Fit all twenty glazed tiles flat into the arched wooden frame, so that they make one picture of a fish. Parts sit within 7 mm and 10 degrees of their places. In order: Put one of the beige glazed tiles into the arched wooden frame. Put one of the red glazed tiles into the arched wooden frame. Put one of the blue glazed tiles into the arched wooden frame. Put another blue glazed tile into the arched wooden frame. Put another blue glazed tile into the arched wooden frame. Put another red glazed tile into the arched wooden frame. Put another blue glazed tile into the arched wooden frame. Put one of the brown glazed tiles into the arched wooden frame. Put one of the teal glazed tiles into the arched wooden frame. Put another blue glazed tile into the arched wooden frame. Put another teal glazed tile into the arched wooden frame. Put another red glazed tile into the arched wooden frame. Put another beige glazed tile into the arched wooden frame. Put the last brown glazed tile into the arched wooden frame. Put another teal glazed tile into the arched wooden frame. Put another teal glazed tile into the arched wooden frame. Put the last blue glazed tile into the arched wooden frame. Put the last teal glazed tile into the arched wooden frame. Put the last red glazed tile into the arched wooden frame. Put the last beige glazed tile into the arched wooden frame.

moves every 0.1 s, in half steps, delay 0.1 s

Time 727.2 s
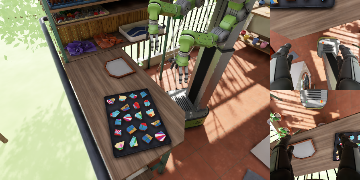C546 R530644517500600500522500403126t518426647i518574647m482574647r482426647e587598567 L571664454500600500478500598126t518574647i518426647m482426647r482574647e635618494

R501498502 L501498502
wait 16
B504504505
B511510513
R502500499 B519518522
B526525531
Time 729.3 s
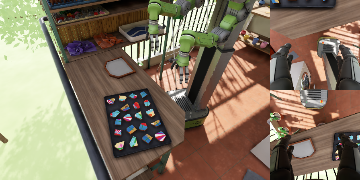C546 R529644513500600500525500403126t518426647i518574647m482574647r482426647e583598561 L572663451500600499476501597126t518574647i518426647m482426647r482574647e634618489

B532532539
B538538546
B542543551
B546547556
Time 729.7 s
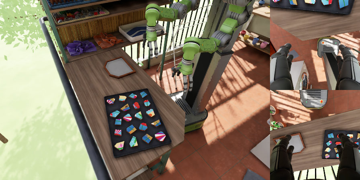C546 R523644483500600500535500407126t518426647i518574647m482574647r482426647e571598535 L573664426500600500465500594126t518574647i518426647m482426647r482574647e630618471

L504500500 B548550560
B550551562
B551552563
B550552563
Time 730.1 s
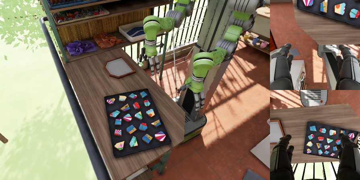C546 R521644444500600500549500413126t518426647i518574647m482574647r482426647e562598508 L579664396500600500451500587126t518574647i518426647m482426647r482574647e629618451

B549551561
B546548557
B543544553
B538539547
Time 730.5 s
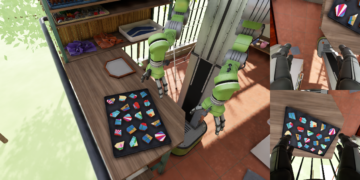C546 R528645394500600501565500424126t518426647i518574647m482574647r482426647e555598461 L593664357500600500435500576126t518574647i518426647m482426647r482574647e633618420

B533533541
B527526533
B520519525
B513512515
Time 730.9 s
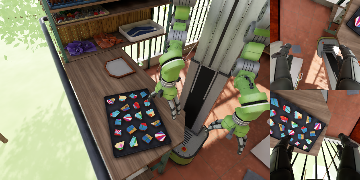C546 R536644367500600501573501431126t518426647i518574647m482574647r482426647e555598439 L605664338500600500427500569126t518574647i518426647m482426647r482574647e636618406

hold
hold
hold
hold
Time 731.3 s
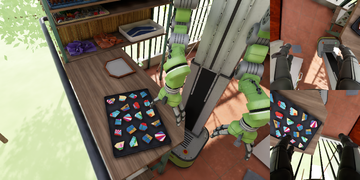C546 R537644363500600500574500433126t518426647i518574647m482574647r482426647e555598437 L607664335500600500426500567126t518574647i518426647m482426647r482574647e637618405

hold
hold
hold
hold
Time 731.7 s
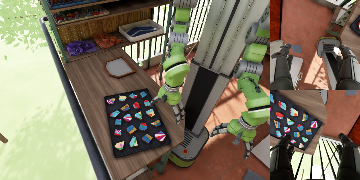C546 R537644363500600500574500433126t518426647i518574647m482574647r482426647e555598437 L607664335500600500426500567126t518574647i518426647m482426647r482574647e637618404

hold
hold
hold
hold
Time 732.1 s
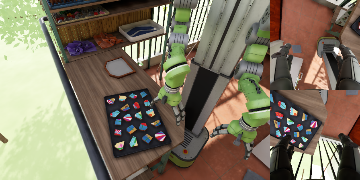C546 R537644363500600500574500433126t518426647i518574647m482574647r482426647e555598437 L607664335500600500426500567126t518574647i518426647m482426647r482574647e637618404

Re499498498 Le498510496
hold
R497500504t500505500i500495500m500495500r500505500 L501498502
R493498508500504500500t500511500i500489500m500489500r500511500 L501494502
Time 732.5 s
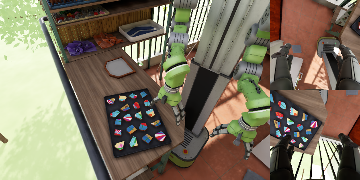C546 R537644363500600500574500433126t518426647i518573647m482573647r482427647e555598437 L607664335500600500426500567126t518574647i518426647m482426647r482574647e637619404

R478498522500510500500t500511500i500489500m500489500r500511500 L500486504
R454498541498520501500t500509499i500489499m500489499r500511499e490514525 L500476504
R428498561498528501500t500507500i500489500m500489500r500511500e487520536 L500470504
R412500578500536500500t500505500i500489500m500489500r500511500 L501468502e496492493
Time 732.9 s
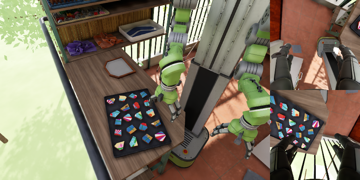C546 R530644368500600500567500426103t518440647i518559647m482559647r482441647e553600441 L607661335500600500426500567126t518574647i518426647m482426647r482574647e636617404

R405500586500540500500t500506500i500488500m500488500r500512500 L501468502e495494491
R501500502500500500500t500507500i500489498m500489498r500511498 L501498502e500500500
Rt500508500i500490495m500490495r500510495
Rt500508500i500495496m500495496r500506496 L503512501
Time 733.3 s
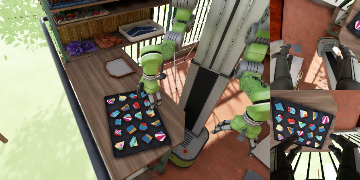C546 R522644375501600499559498419080t518448647i518545646m482545646r482455646e552601444 L607658336500600500426500567126t518574647i518426647m482426647r482574647e636617403

R504498498t500508498i500497497m500497497r500503497
Rt500505497i500499500m500499500r500501500
Rt500501500i500493498m500493498r500506498
R498500505t500509501i500484497m500484497r500515497
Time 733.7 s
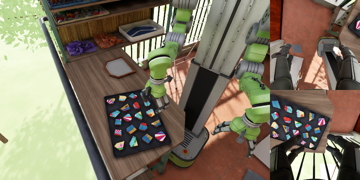C546 R523644374500600499560500420067t518457645i518540642m482540642r482460642e552600444 L607659335500600500426500567126t518574647i518426647m482426647r482574647e636617403

R496500509500502500500t500503496i500501499m500501499r500499499
R501500502500500500500t500506498i500498500m500498500r500503500
R504498498t500509497i500492498m500492498r500508498
Rt500514497i500483495m500483495r500517495
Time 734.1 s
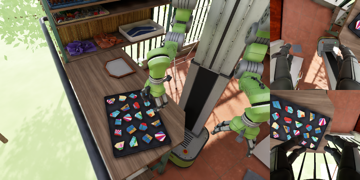C546 R523644375500600499560499420055t518463643i518533641m482533641r482467641e552601444 L607659335500600500426500567126t518574647i518426647m482426647r482574647e636617403

Ri500486496m500486496r500514496
Rt500506497i500493498m500493498r500507498
Rt500487501i500517503m500517503r500483503
Rt500492497i500513494m500513494r500487494
